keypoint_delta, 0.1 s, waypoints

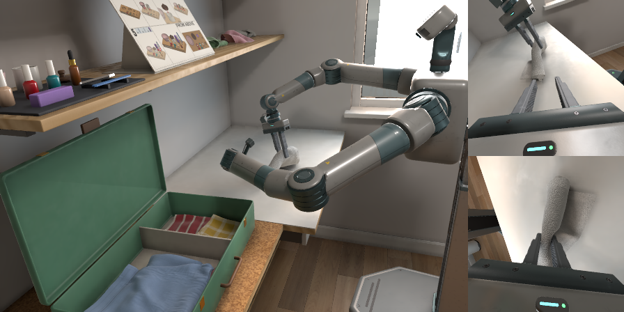R 189 652 1571, 21 96 -21, -70 30 65, 25. L 74 620 1343, 43 52 74, 83 8 -55, 48. Base. Camera 738, -2 38 93, 100 7 0

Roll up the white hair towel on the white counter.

R501489504502490482516494480 L498492497497503499503488505 B500500500
